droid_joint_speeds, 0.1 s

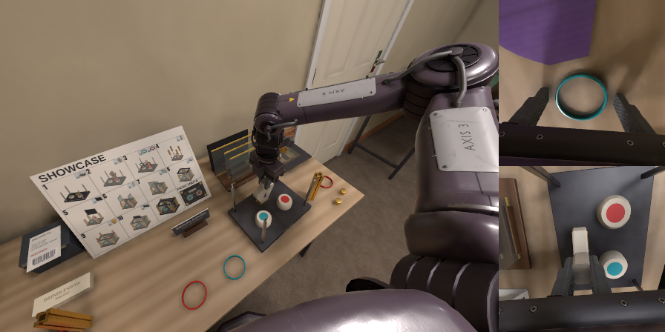R joints 116 40 -128 102 -66 15 38, 493 -222 135, 0 0 -100, -94 -33 0, 19. L joints 81 55 -117 31 -65 26 -21, 476 636 14, 0 0 -100, 100 -7 0, 88. Torso joints 748. Base. Head -21 46. Camera 132 -27 641, 65 -25 -72, -36 -93 0

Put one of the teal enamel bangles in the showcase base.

[0.00, 0.00, 0.00, 0.00, 0.00, 0.00, 0.00, 0.91, 0.00, 0.00, 0.00, 0.00, 0.00, 0.00, 0.00, 0.46, 0.000, 0.000, 0.000, 0.00, 0.00, 0.00]
